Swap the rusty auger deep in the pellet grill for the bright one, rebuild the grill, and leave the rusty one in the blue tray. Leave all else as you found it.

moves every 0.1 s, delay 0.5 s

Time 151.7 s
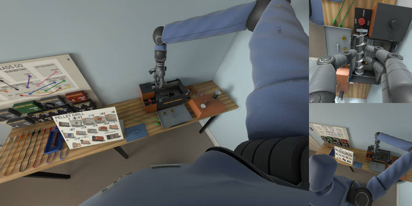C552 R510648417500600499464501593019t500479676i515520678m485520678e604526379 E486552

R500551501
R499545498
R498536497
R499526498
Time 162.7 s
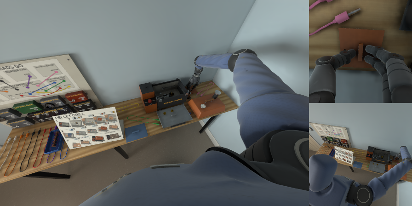C552 R608716474500600501404500471023t500476676i515522678m485522678e611574376 E486552

Rt500503500i500496500m500496500
Rt500503500i500496500m500496500
Rt500503500i500501500m500501500
Rt500503501
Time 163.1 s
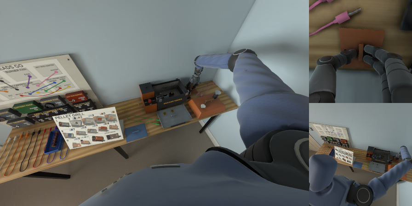C552 R608716474500600501404501471016t500479676i515518678m485518678e611574376 E486552

Rt500504498i500495498m500495498
Rt500516493i500484494m500484494
Rt500526486i500475489m500475489
Rt500529484i500474488m500474488
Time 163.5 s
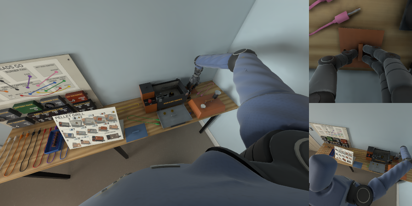C552 R608715474500600500404500471010t500482676i515515678m485515678e611574376 E486552

hold
hold
R500492498
R500483498
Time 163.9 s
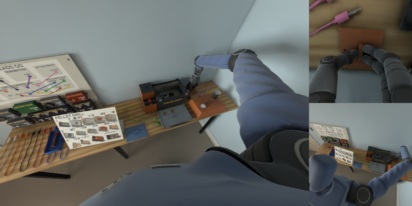C552 R608716474500600500404500471006t500485675i515513677m485513677e611574376 E486552

R499466498
R499451497
R500441497
R499439497e507469499
R494437497e505467500
R488440494499501500500
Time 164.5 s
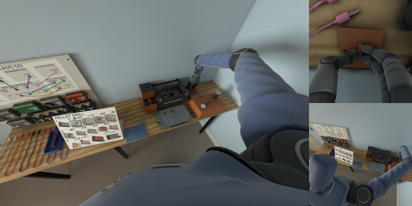C552 R608712473500600500404500471005t500485675i515513677m485513677e614569375 E486552

R480450490499507500500
R471462485499513500500
R463476481499520500500
R456486479499526500500e497499502
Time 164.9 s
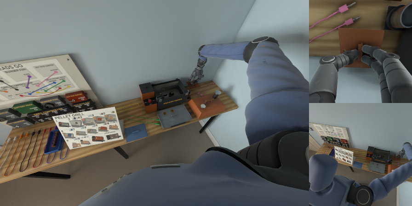C552 R607687473500600501404500471005t500485675i515513677m485513677e622553372 E486552

R450497477499528500500
R446502475499528500500
R445505474500528500500
R445504474500528500500
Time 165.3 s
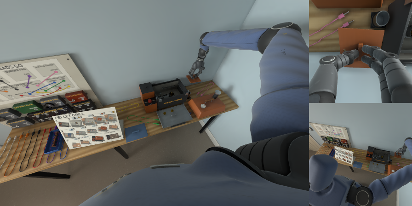C552 R600670470500600501402500481005t500485675i515513677m485513677e627545369 E486552

R446505473500527501500
R446505474500527501500e481496511
R445505473500528501500
R445503475500528500500
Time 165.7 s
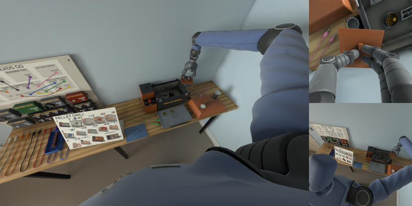C552 R579669461501600501402500522005t500485675i515513677m485513677e627547369 E486552

R450507476499528501500
R456507479500528501500
R462509481500526500500
R466511483500521501500
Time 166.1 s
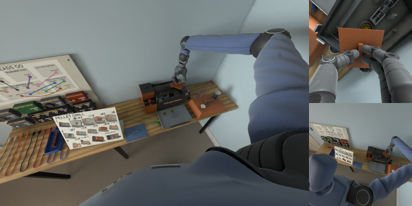C552 R551672448501600501423500564005t500485675i515513677m485513677e620549373 E486552

R470520485500512501500e476496511
R477530487
R486528494
R496525497
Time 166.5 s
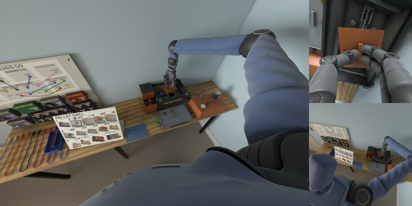C552 R531676439501600501456499590005t500485675i515513677m485513677e611556378 E486552

R501512499
hold
hold
R499497498500501500500
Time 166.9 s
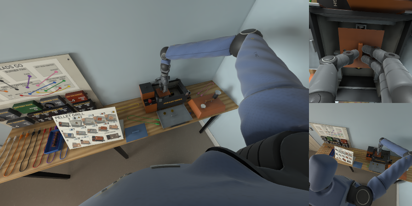C552 R519686434501600501470499595005t500485675i515513677m485513677e603558381 E486552

R499498499
hold
hold
R500500499
